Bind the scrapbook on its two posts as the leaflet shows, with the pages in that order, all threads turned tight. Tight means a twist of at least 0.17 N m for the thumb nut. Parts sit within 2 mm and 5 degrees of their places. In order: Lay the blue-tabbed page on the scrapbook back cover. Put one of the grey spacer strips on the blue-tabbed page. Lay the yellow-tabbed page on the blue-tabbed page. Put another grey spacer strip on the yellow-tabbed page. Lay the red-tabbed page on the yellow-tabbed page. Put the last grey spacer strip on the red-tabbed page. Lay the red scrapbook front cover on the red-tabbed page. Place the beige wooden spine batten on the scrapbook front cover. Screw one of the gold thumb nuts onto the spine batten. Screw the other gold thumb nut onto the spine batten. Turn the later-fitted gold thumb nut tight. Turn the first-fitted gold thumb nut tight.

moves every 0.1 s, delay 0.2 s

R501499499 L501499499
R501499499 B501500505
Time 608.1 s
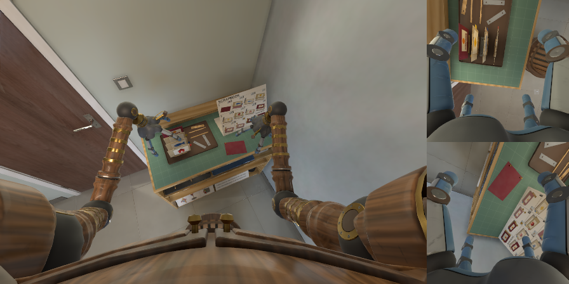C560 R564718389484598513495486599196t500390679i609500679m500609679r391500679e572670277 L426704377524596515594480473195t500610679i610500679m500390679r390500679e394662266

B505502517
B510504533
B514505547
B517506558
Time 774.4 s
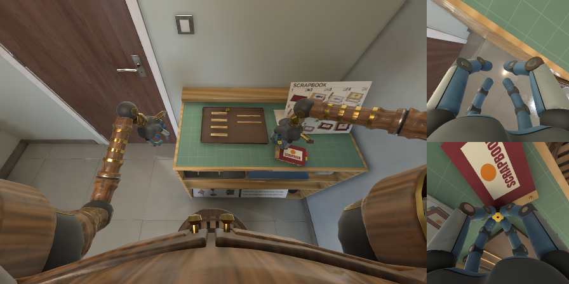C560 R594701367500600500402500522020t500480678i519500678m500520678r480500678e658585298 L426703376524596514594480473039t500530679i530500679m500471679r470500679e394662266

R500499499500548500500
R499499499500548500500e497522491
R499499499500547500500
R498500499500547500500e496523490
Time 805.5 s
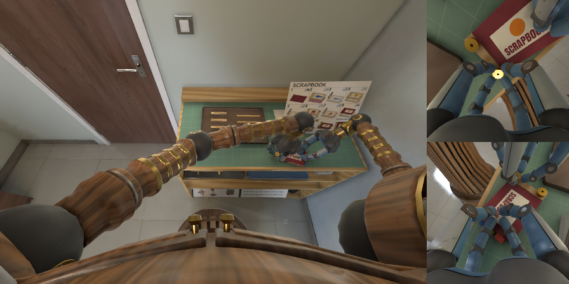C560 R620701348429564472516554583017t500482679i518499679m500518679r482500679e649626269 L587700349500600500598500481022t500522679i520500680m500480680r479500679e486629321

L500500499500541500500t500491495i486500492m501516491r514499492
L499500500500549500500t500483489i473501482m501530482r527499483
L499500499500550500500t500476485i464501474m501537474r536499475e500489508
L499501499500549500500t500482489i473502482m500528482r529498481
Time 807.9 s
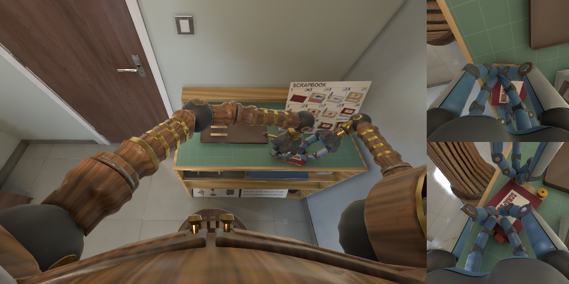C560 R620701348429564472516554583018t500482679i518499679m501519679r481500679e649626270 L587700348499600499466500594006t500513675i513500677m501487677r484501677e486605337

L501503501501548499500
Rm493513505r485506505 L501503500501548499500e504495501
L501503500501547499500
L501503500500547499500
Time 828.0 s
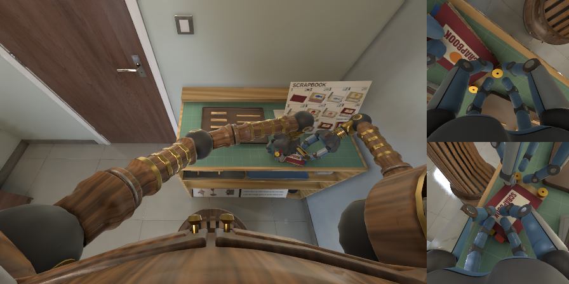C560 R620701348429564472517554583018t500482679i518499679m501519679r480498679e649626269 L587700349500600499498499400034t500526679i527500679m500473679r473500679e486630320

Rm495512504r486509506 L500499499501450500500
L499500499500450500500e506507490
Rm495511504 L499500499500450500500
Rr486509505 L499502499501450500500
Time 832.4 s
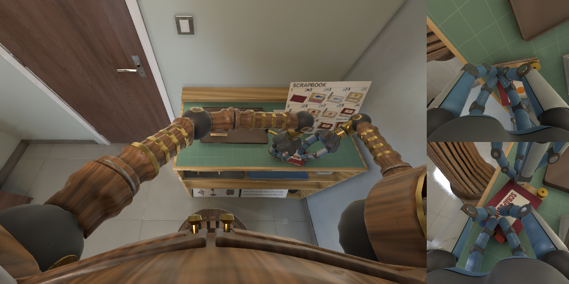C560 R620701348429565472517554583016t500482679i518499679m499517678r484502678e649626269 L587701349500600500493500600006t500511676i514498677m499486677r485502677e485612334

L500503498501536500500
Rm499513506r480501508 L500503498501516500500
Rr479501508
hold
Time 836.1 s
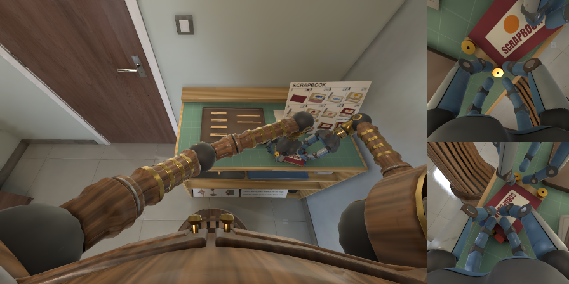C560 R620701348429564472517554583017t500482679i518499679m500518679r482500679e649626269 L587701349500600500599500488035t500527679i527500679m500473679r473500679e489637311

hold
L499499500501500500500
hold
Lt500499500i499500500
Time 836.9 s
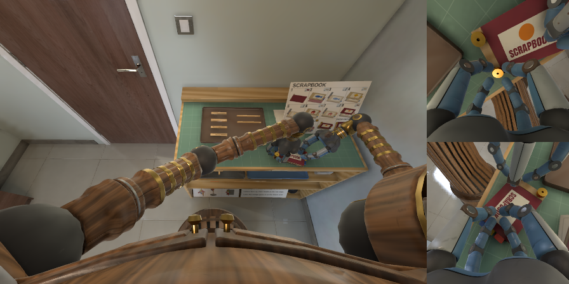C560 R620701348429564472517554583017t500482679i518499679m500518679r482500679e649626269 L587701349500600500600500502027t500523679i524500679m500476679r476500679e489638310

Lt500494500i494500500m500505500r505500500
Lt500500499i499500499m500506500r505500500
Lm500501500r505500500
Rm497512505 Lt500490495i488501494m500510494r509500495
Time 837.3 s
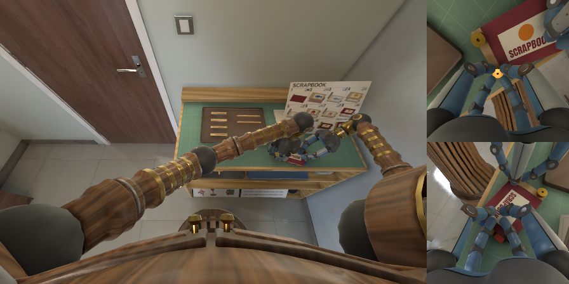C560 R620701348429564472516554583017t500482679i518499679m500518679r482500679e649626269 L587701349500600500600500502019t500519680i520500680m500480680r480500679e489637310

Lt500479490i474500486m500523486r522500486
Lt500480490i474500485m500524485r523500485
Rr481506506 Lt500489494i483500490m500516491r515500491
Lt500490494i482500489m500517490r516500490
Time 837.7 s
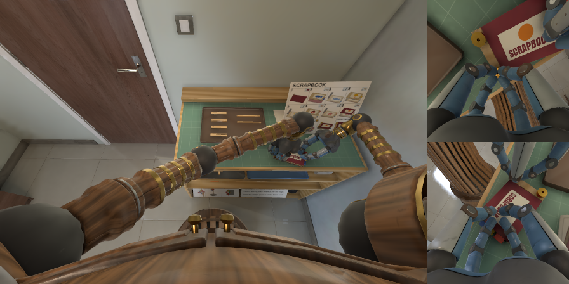C560 R620701348429564472517554583017t500482679i518499679m500518679r482500679e649626269 L587701349500600500600500502006t500511676i514500677m500485677r485500677e489637311

Li481500488m500518489r517500489
Lt500488493i480500487m500519488r518500488
L499504498i479500487r519500488
Rr481506507 L499507498t500487492i478500486m500521487r520500487
L499508499499514501500t500486492i477500485m500522486r521500486
L499508499499534501500t500486491i476500484m500523485r522500485e499493509
L499508498500546500500t500485490i475501483m501524484r524499484e496493512
Rr482506507 L498508498500550500500t500485490i474502483m502525483r525499483e496493510
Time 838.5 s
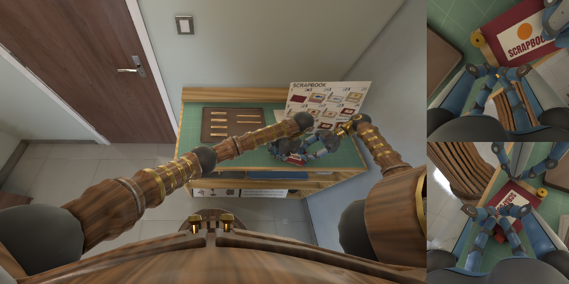C560 R621701348429565472517554583017t500482679i518499679m500518679r481500679e649626270 L587701349500600500599500486006t500511676i514498677m498485677r485501677e490636313

L498508498500551500500t500484489i473502481m502526482r526499482e498493509
L498508498500551500500i472502480m502527481r527499481e498493509
L498508498500551500500t500482488m502528480r528499480e498493509
L498508498500551501500i470502478m502529479r529499479e499492509
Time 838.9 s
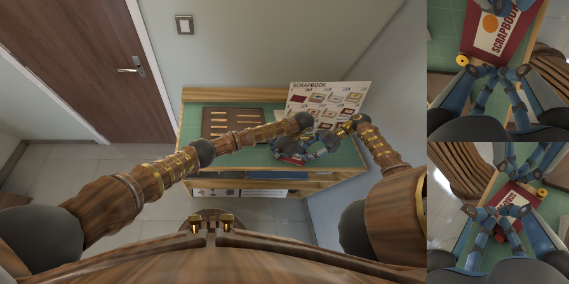C560 R621701348429564472517554583017t500482679i518499679m500518679r482500679e649626270 L587701349500600501563500423006t500511676i514498677m498485677r484501677e487632318

L498508498500552501500t500481487r530499479e499492509
L498508499499552500500i469502476m503531477r531499477e499492508
L498508499499551500500t500480486i468502476r532499477e499492507
L498508499500551500500t500479485i467502475m503532476r533498476e500491508
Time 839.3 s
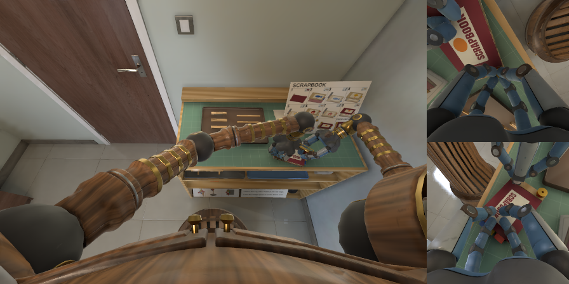C560 R620701348429565472517554583017t500482679i518499679m500518679r482500679e649626270 L587700349500600501491501400006t500511676i513498677m497485677r484501677e486628322

L498508499500551500500i466502474m503533475r534498475
L498508499500551500500
L498508499499552500500
L499508500499552500500e502489507
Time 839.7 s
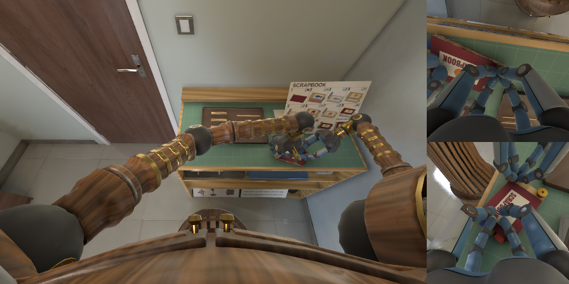C560 R621701348429564472517554583017t500482679i518499679m500518679r482500679e649626270 L587700349500600501425501434006t500511676i513497677m497485677r484502677e485624326

Rr482507506 L499508500500551500500e502489507
Rm497512504 L499508500500550500500e502491505
L499508500499539500500e502494503
L499508500499520500500
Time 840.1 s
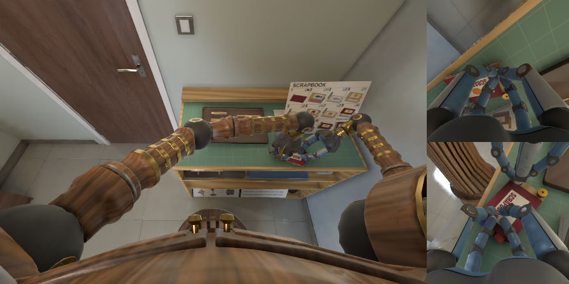C560 R621701348429565472517554583017t500482679i518499679m500518679r482500679e650626270 L587701349500600501400500503006t500511677i513497677m496485677r483503677e485619330

hold
Rm497511505
Rr482507507
L500508500499509499500
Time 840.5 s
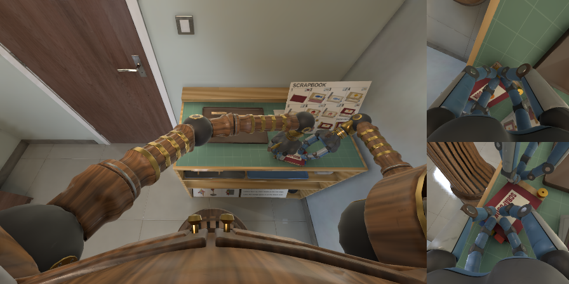C560 R621701348429565472517554583017t500482679i518499679m500519678r482500679e650626270 L587700349499600500404499528006t500512677i512495677m492485677r483505677e485618330

L500508500499523499500
L500508500500533500500
Rm497511505 L500508500500536500500
L500508500499528499500
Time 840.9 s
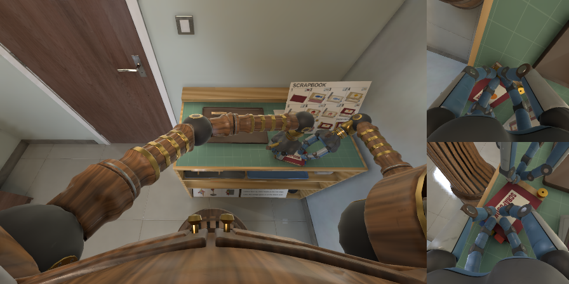C560 R621701348429565472517554583017t500482679i518499679m500518679r481500679e650626270 L587700349500600500412500548006t500511676i512492676m490485677r484508677e486617331

L501508500499514499500
hold
Rr483508506
hold
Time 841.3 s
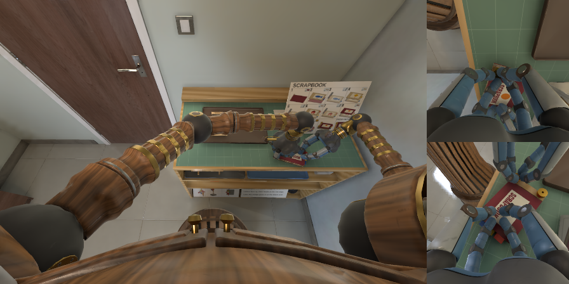C560 R621701348429565472517554583017t500482679i518499679m500518679r481500679e650626270 L587701349500600500431500572005t500511676i510488675m487486676r485510677e486616332

L501505499499497499500t500482487i473507478m508530478r530495478
L501501499499490499500t500495495i489506490m507516489r514495490e502499500
L501498499500489500500t500511501i509505500m507496499r495496499
L501496499500494500500t500516503i517504503m506486502r487496502
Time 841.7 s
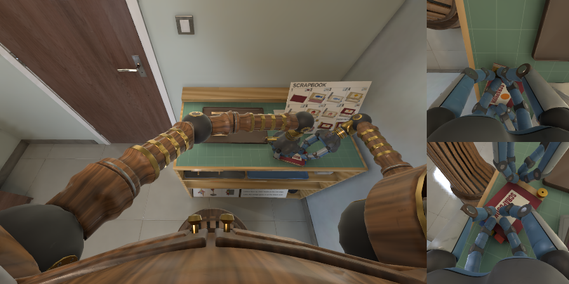C560 R621701348429564472517554582017t500482679i518499679m500518679r482500679e650626270 L587701349500600500426500567005t500511676i511489675m488486676r485510676e485616332

L500491499t500516504i518505504m505483504r486495503
L498485499t500508502i512508504m508488504r491493503
L499486499i504506502m506496502
Rr483509507
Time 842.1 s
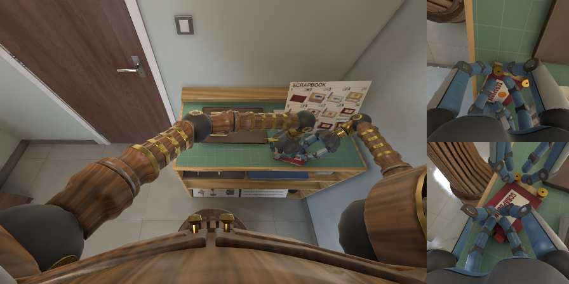C560 R620701348429564472517554583017t500482679i518499679m500518679r482499679e649626269 L586697348500600500422500563036t500528679i528496678m496472678r472503678e484615332

Li499501500m501501500
L499500499
hold
Rm496512504 L499498500500494500500
L500495501500484500500
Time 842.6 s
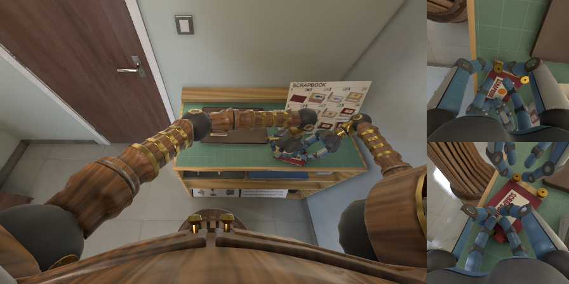C560 R620701348429564472517554583017t500482679i518499679m501518679r482500679e649626269 L587696348500600500422500563036t500528679i528500679m500472679r472500679e484614333

Rr482509506 L500493502500474500500
L500491503500465500500
L501490504500459500500e504500498
Rm495511505 L501491505500456500500
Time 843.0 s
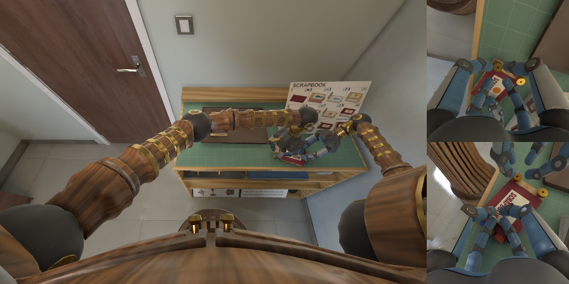C560 R620701348429564472516554582018t500482679i518499679m501519679r482500679e649626269 L587693349500600500407500537036t500528679i528500679m500472679r472500679e484616332

Rr482509506 L501492506500454500500
L501492505500453500500
L501493506501453500500
L501494506501454500500e507501495
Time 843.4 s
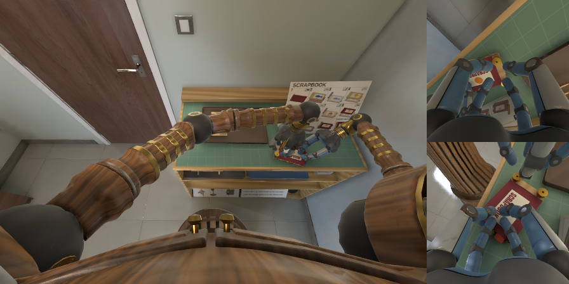C560 R620701348429564472517554582017t500482679i518499679m500518679r482500679e649626269 L588689352500600499405500470036t500528679i528500679m500472679r472500679e486618330

L501495506500454500500e507500496
Rm495511504 L501495507500453500500e508502495
L501497507500453500500e509503493
L502497507501454500500e509502493
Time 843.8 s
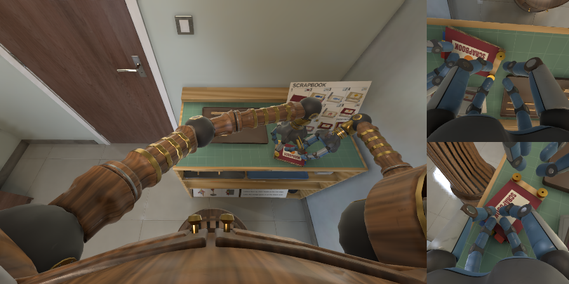C560 R620701348429564472517554583017t500482679i518499679m500518679r482500679e649626269 L588687355500600500448500415036t500528679i528500679m500472679r472500679e488619328

L502498507501454500500e509501493
L501499508501454500500e510501493
L501501508500454500500e510500493
L502502508500453500500e510500493
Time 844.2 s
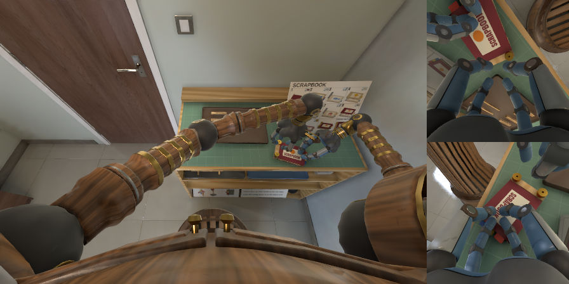C560 R620701348429564472517554583017t500482679i518499679m500519679r482500679e649626269 L589686359500600500517500401036t500528679i528500679m500472679r472500679e491620325

Rm495510504 L502503507501453500500e510501493
L501505507501454500500e510501492
L501506507501455500500e510500492
L501507505501457500500e510500493
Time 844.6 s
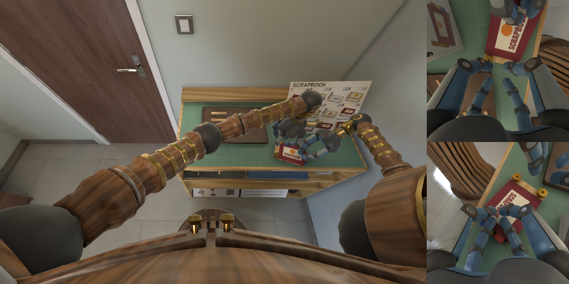C560 R620701348429564472517554582017t500482679i518499679m500518679r482500679e649626269 L590687362500600499578500437036t500528679i528500679m500472679r472500679e494621322

L501508504501462500500
L501507503501470500500
L500505502501480500500
hold
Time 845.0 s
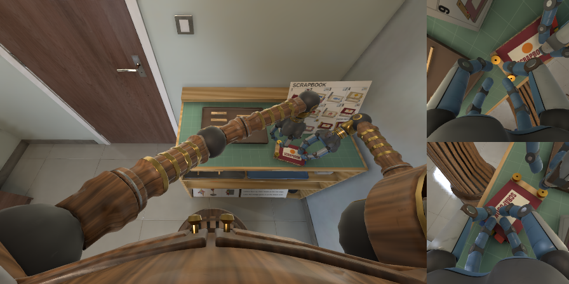C560 R620701348429564472517554582017t500482679i518499679m500518679r482500679e649626269 L591691365500600499600500494036t500528679i528500679m500472679r472500679e498621319

Rr482510505
hold
Rm494510504 L499499499500500500500
Rm494510505r483510506 L501503501
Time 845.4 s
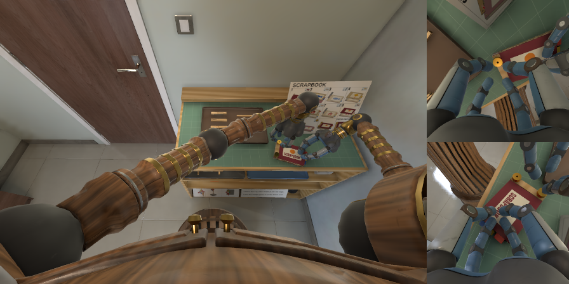C560 R620701348429564472517554582017t500482679i518499679m500518679r481500678e649626269 L591692365500600500600500506036t500528679i528500679m500472679r472500679e498622319

L504510505500500499500
L504514506
L502513504
Rm495511504 L501510501
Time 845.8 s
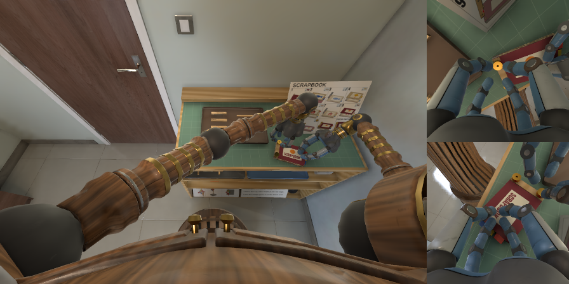C560 R620701348429564472517554583017t500482679i518499679m500518679r481500678e649626269 L593696367500600499600500506036t500528679i528500679m500472679r472500679e501620318

L500510500
Rr484510507 L499507500
L499503499
hold
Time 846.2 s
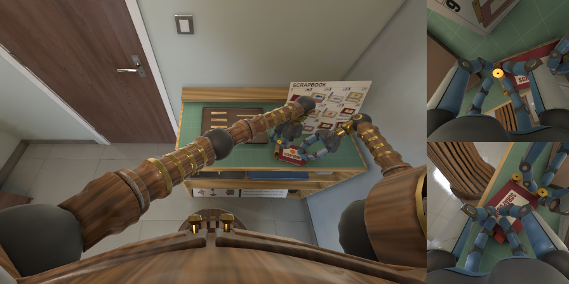C560 R620701348429564472517554583017t500482679i518499679m500518679r481500678e649626269 L593700368500600500600500506036t500528679i528500679m500472679r472500679e502619317

hold
hold
L499499499500501500500t500495500i494500500m500505500r505500500
Rr484510506 L499499499500502500500
L499499499500502500500t500495500i494500500m500505500r505500500
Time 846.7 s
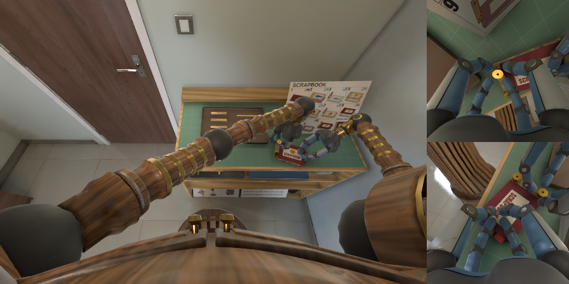C560 R620701348429564472516554582017t500482679i518499679m500518679r482500679e649626269 L593700368500600500600500506036t500528679i528500679m500472679r472500679e502619317

L499499499500502500500t500495500i494500499m500506500r505500500
L499499499500505500500t500495500i494500500m500506500r505500500
L499499499500511500500t500495500i494500500m500506500r505500500
L499499499500526500500t500499500i499500500m500501499r506500500
